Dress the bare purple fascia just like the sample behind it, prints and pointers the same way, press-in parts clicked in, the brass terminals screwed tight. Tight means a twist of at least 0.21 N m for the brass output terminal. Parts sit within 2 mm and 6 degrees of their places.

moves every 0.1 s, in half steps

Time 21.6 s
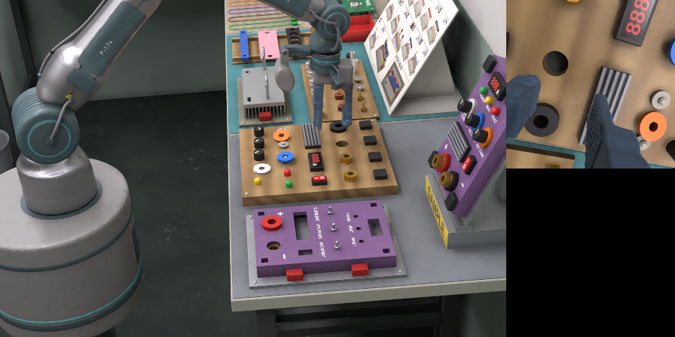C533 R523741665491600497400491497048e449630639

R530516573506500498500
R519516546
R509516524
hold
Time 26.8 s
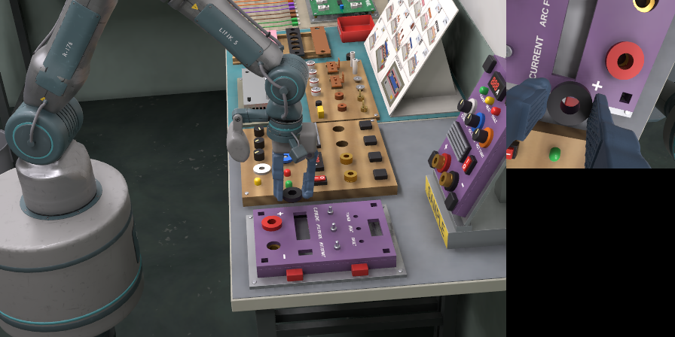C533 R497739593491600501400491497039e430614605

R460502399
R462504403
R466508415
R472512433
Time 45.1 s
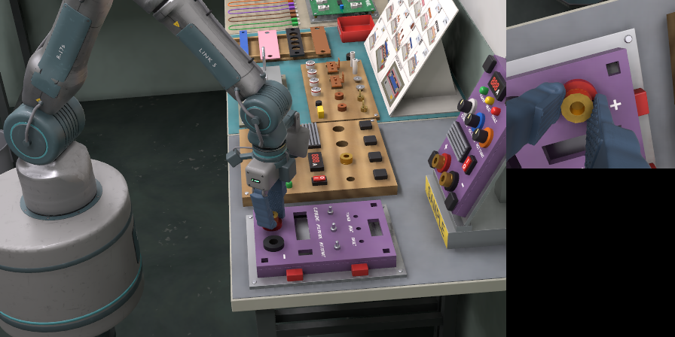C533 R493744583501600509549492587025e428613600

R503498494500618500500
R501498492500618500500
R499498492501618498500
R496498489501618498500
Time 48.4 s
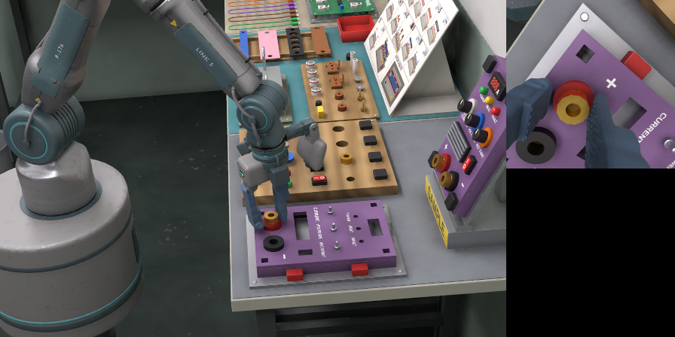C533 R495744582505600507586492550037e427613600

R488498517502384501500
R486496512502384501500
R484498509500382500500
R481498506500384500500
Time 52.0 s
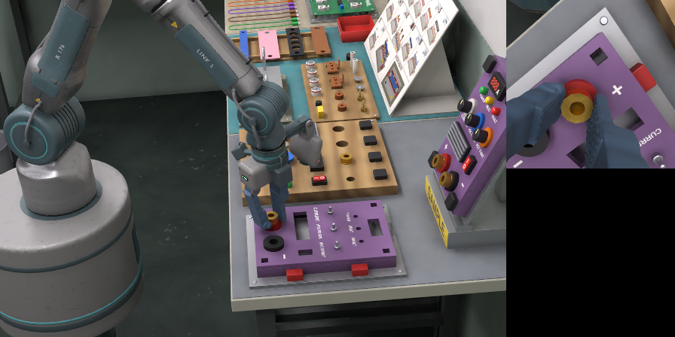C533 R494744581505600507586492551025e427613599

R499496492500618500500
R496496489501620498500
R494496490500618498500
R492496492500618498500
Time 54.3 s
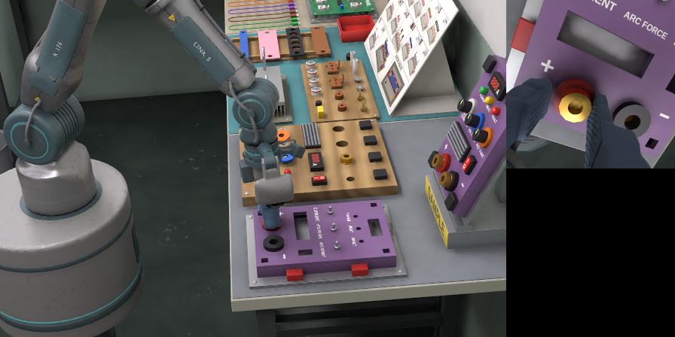C533 R491744576505600492517491402038e425611602

R509498504500428500500
R510498507500404500500
R511498510502390501500
R511498513502384501500
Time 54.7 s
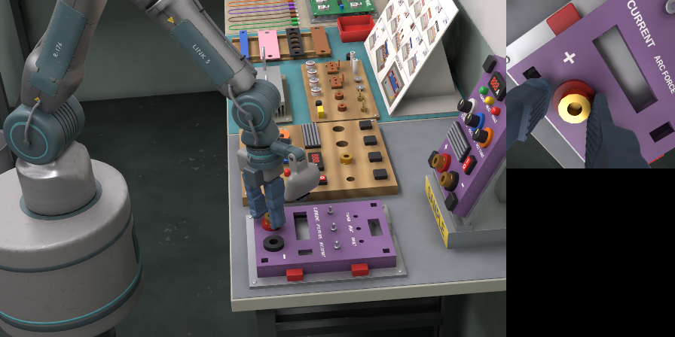C533 R494744577508600497574492433038e425612601

R506498516500382500500
R504496519500382500500
R500496519500384500500
R498498518502384500500
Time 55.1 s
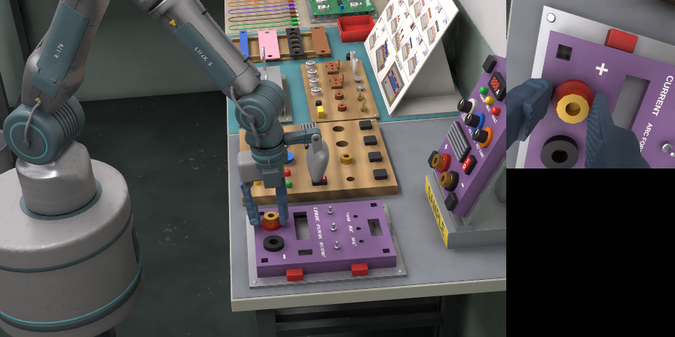C533 R495744580508600504599492511038e427613600

R492498519502384500500
R489498515500382500500
R486496515500382500500
R484498512501384501500
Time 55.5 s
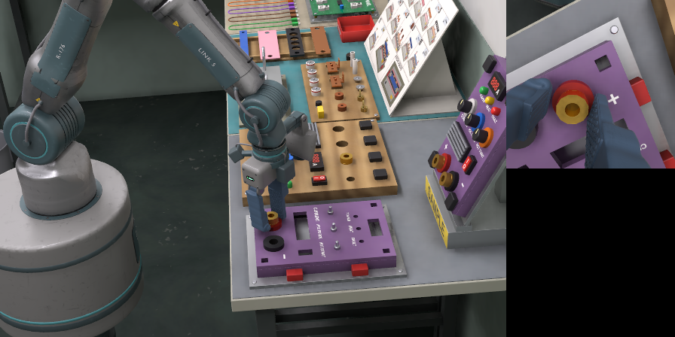C533 R493744584502600508557492581038e428613600

R481498508501384502500
R480498504500384500500
R480496500500384500500
R480498498500384502500
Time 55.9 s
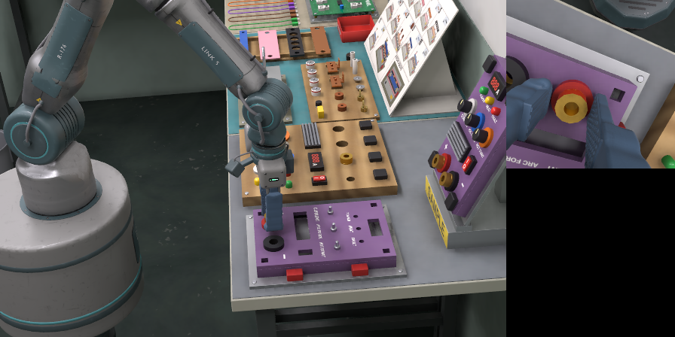C533 R490744585495600508478492597038e428613601

R483498494500384502500
R484498492499384502500
R486496489499384502500
R490496485500384500500
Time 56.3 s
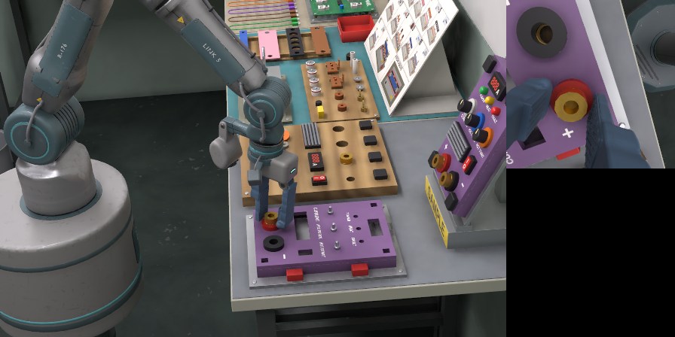C533 R487744583491600502418491557038e428613602

R493498483500394500500
R494498487498412501500
R499496492498442500500
R504496498500472500500
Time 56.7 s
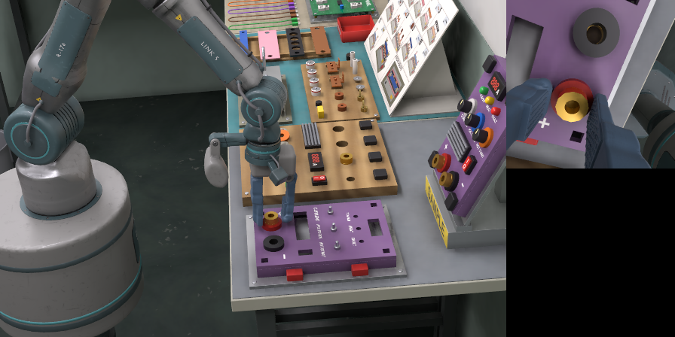C533 R486744580492600495401491487038e427612602

R504498501500494500477
hold
hold
R498496502500500500500
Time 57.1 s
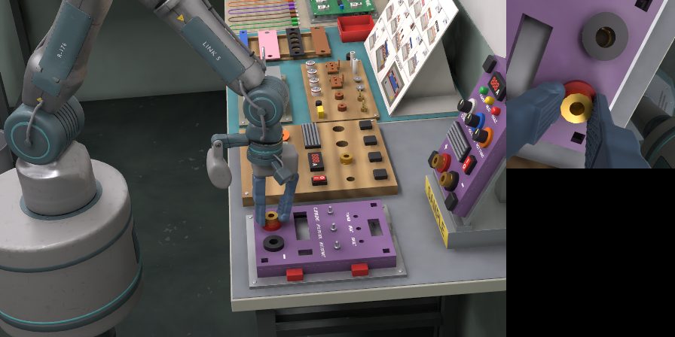C533 R487744580492600495402491484026e428613602

hold
hold
R497496504500516500500
R497496506500542500500
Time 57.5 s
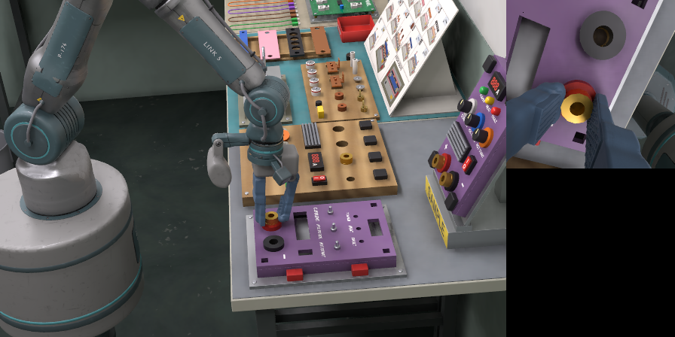C533 R487744580491600496401491492025e428613602

R499496510500572498500
R500496512500596498500
R502496514500612498500
R504496511499616498500
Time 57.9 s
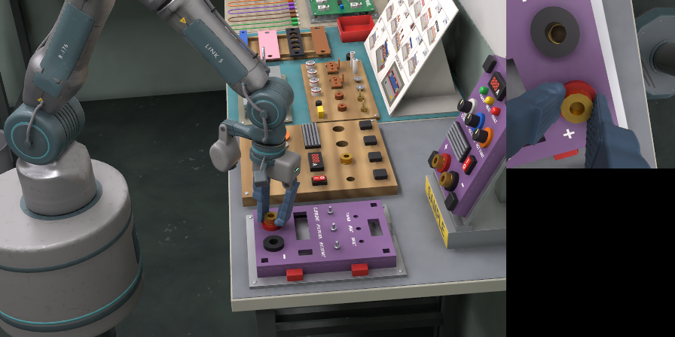C533 R488744582491600502419491558026e429613601

R506496510499616498500
R508496509499618498500
R508496506498618499500
R510496502501618498500
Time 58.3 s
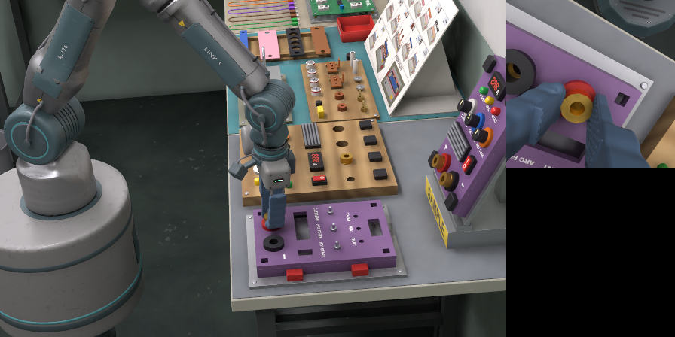C533 R491744583495600508489491599026e429614600

R508496500500616498500
R508496498500616498500
R507496494500618500500
R506496493500618500500
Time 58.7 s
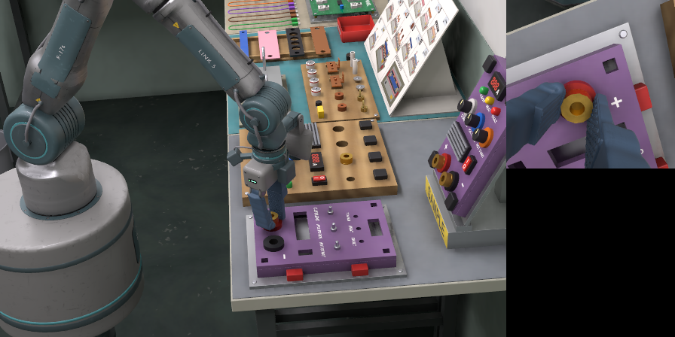C533 R494744582503600509566491574025e428613599

R504496492500618500500
R501496490500618500500
R499496490500618500500
R495496490500618500500
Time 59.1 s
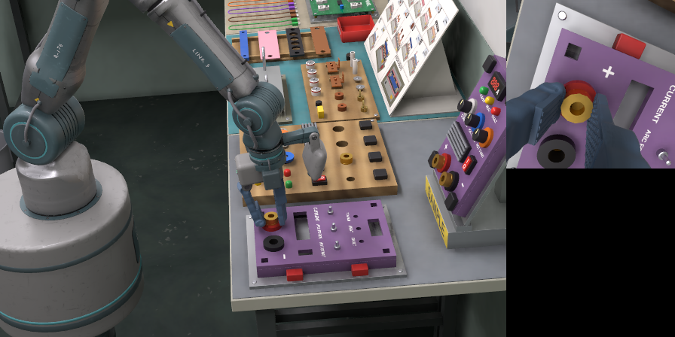C533 R494744580509600505599491511025e426612600

R493496491500618500500
R491496491500616500500
R487496494500616500500
R485496495500618500500
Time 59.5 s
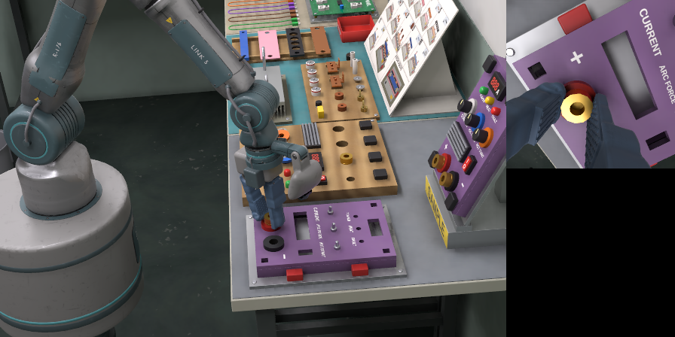C533 R493744577509600496567491426025e425611601

R486496496500608500500
R487496501500590500500
R488496501500564500500
R491498503500532500500
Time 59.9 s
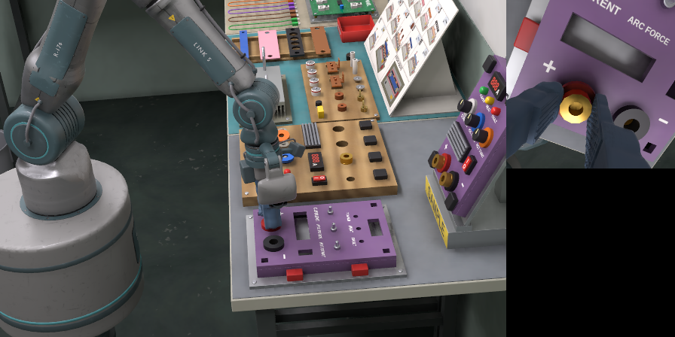C533 R491744576505600492518492402027e425611602

hold
hold
R495498503500502500510
R495498503500502500507
hold
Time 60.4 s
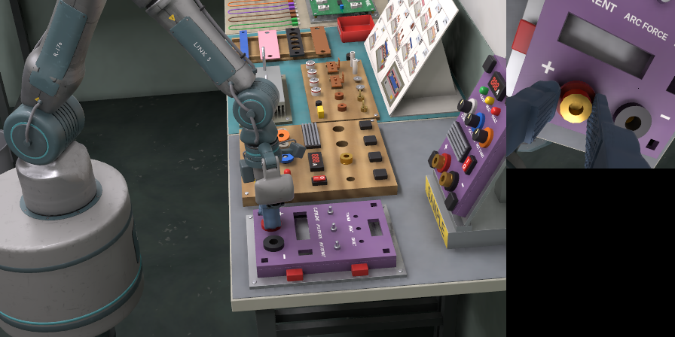C533 R491744576505600492516491402037e425611602

hold
hold
hold
R495488503
R499476506500496500500
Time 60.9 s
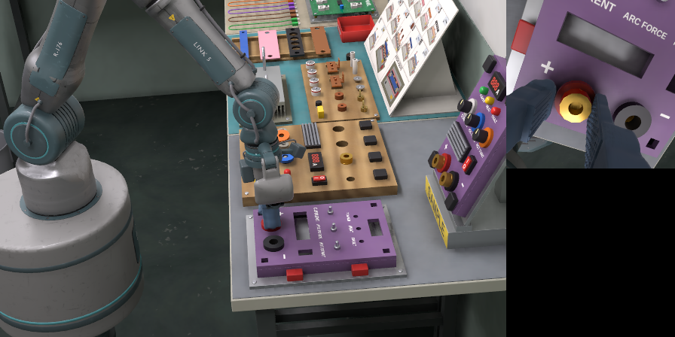C533 R491744576505600492516491402034e425611602

R511468520500486500500
R524466539500472500500
R542470567500454500500
R554476586500442502500
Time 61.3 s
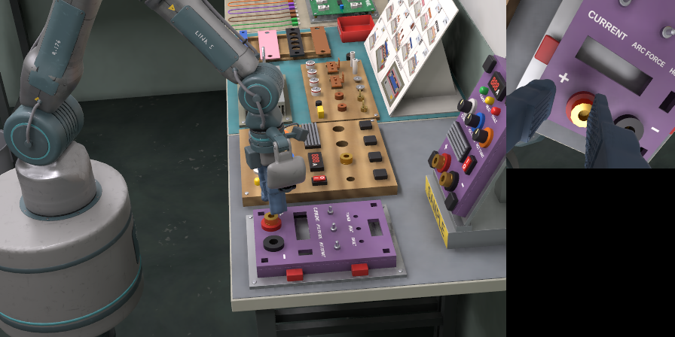C533 R494739581506600493529491405034e423610605

R559492583501436503500
R562496582502432501500
R562498585502430501500
R562500588502432501500
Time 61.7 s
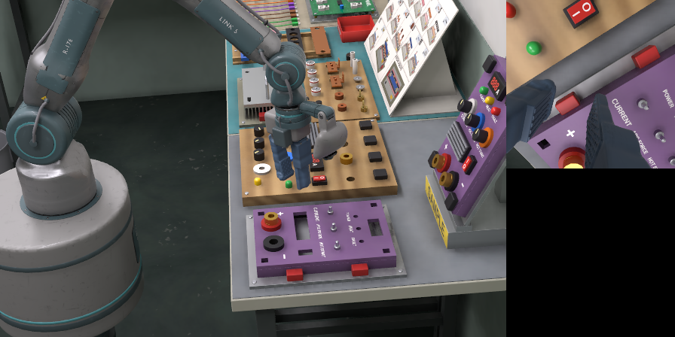C533 R509737601507600495573492433034e430613611

R563502589501432501500
R562504589500432500500
R560508588500432500500
R560510586500434500500
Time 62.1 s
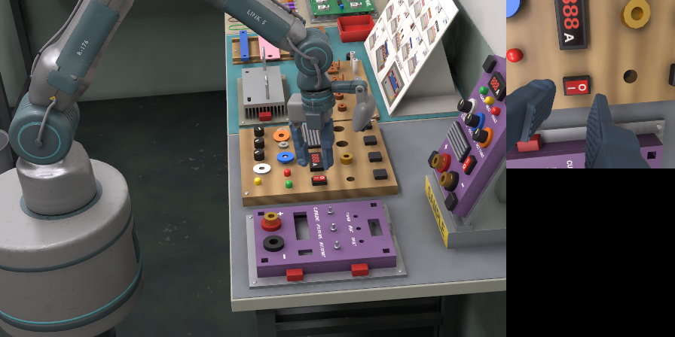C533 R522738619507600498597493475034e440619618

R559512584500436500500
R555514579500438500500
R546516567500448500500
R536518551500460498500
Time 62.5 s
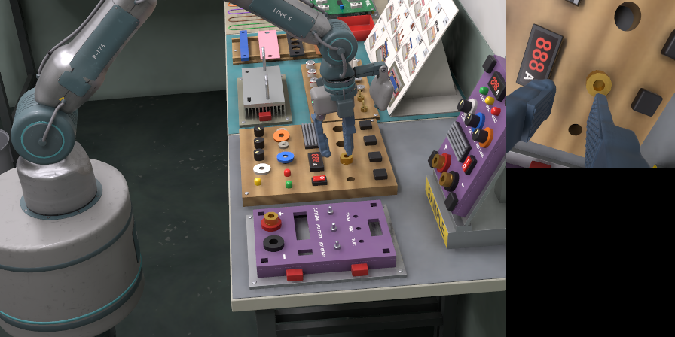C533 R533741633506600500599494514034e449627625

R523518533502474498500
R510514517502486499500
R503508505
hold
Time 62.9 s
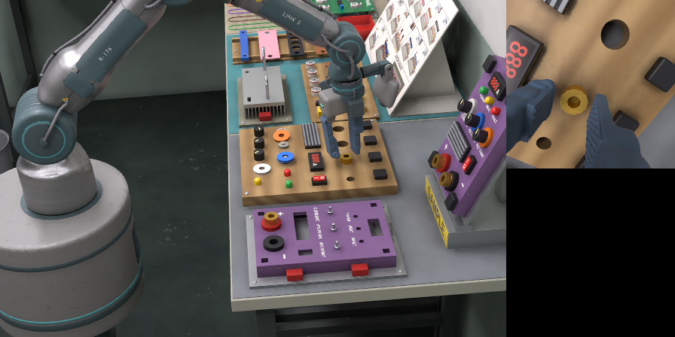C533 R537745639506600502595493531034e453631627

hold
hold
hold
R499504497500502500500
R499512496
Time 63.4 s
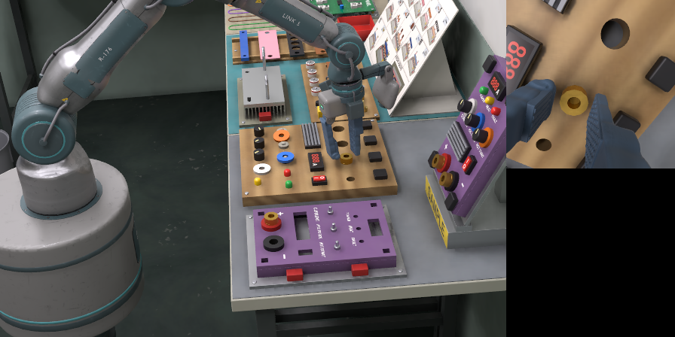C533 R537745639507600502595493530034e453631626

R499518497500502500500
R496518499
R496512501
R496506499
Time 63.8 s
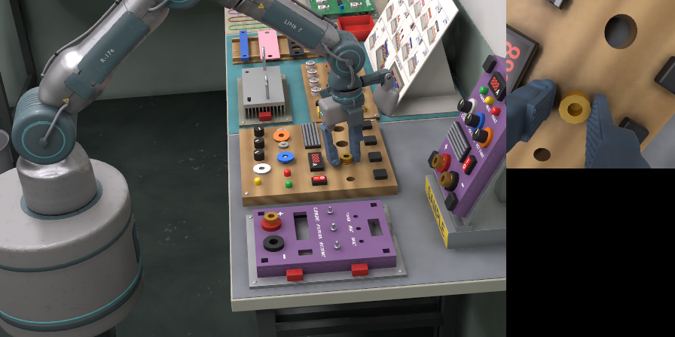C533 R537750639506600502595493529034e454632626

hold
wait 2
R496498499498500499482
hold
R498500501500500500500
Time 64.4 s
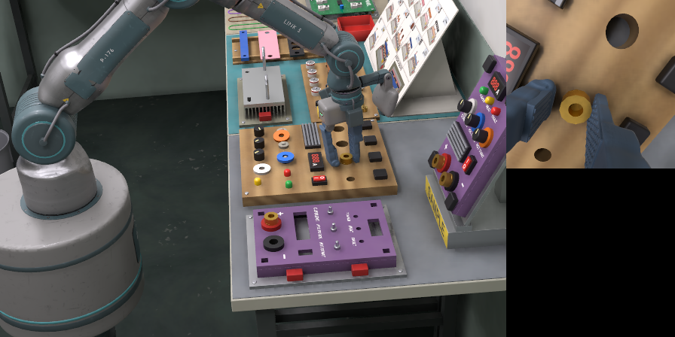C533 R537750639507600502595493529031e454632626

hold
hold
hold
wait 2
R498488501
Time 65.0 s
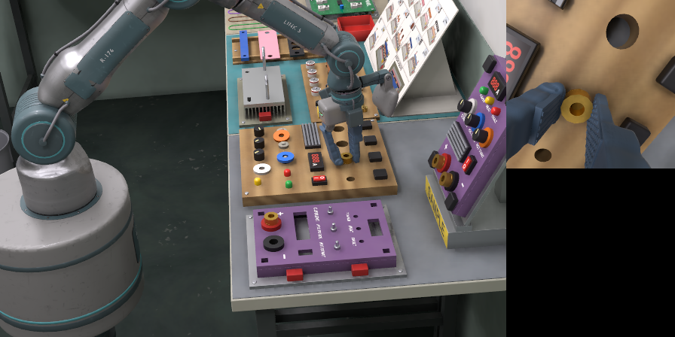C533 R537750639506600502595493529025e454632626

R498474499
R493454494500494500500
R486444483500486500500
R470448457500464500500
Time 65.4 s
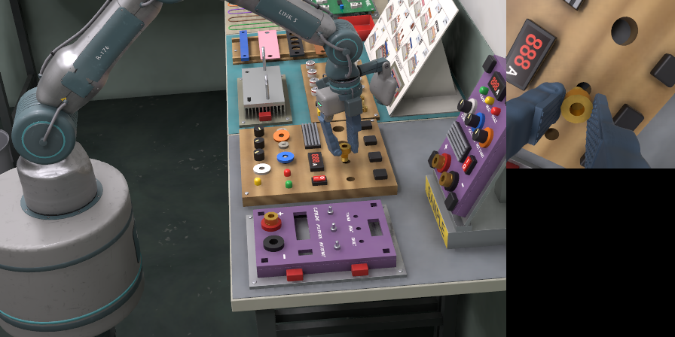C533 R535741636507600503593493536025e451629625

R452460432500444500500
R441472415499432502500
R440478413499428502500
R439484412499426502500
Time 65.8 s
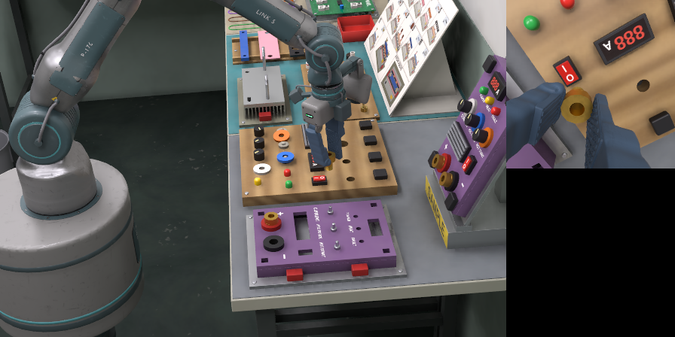C533 R524736619505600505565492576025e442620617

R439486412499426501500
R437486410498424501500
R438488409497424502500
R438490411497426503500
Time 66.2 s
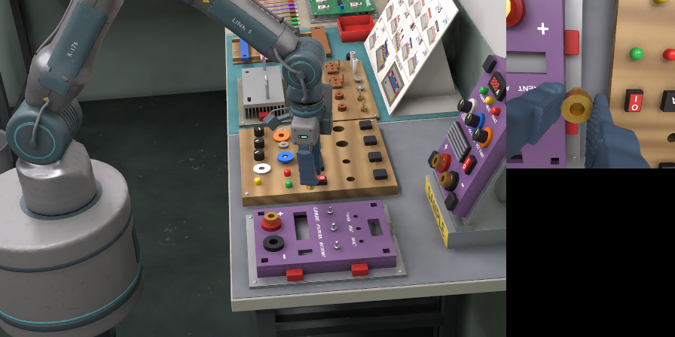C533 R511734600502600507516493598025e434615609

R438492412499426502500
R437494410498424502500
R437496410498426502500
R438500412498428502500
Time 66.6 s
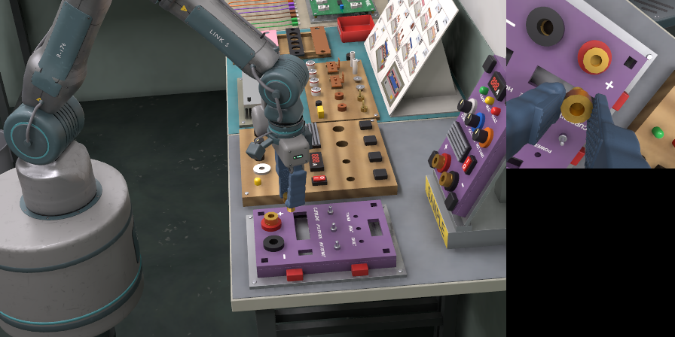C533 R500733584499600507469493595025e428613602

R441504416497430501500
R450506428497440501500
R460510444499452502500
R474514465499470502500
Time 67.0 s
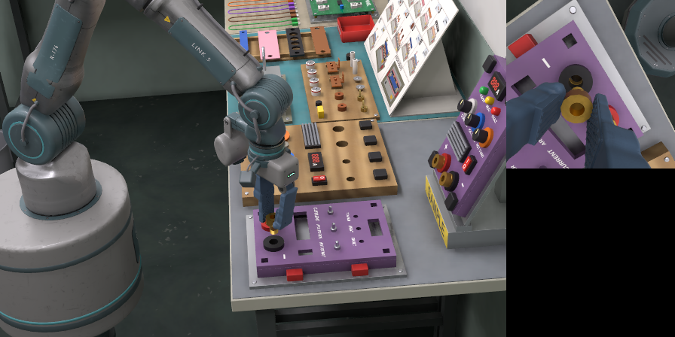C533 R490735569496600506432493573025e424612596

R487516482499486501500
R496508496497494500500
R499500501499498499500
R499496501
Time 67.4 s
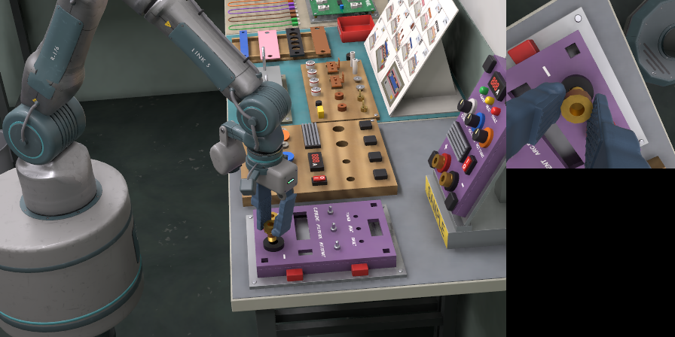C533 R489737567496600505427494568025e425613595

hold
hold
R501500501501500501500
R503504503503500503500
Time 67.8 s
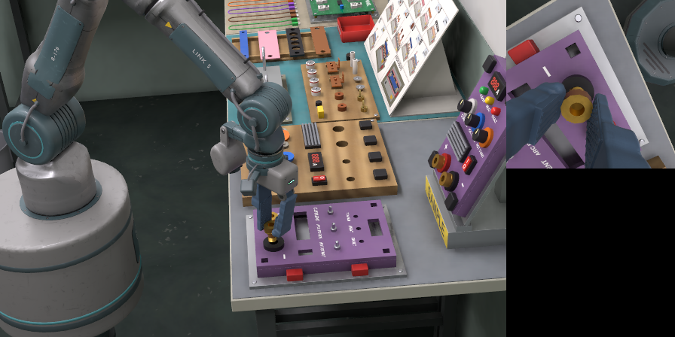C533 R489738567495600506427492568025e425613595

R501508501
R499510501
hold
R499500501
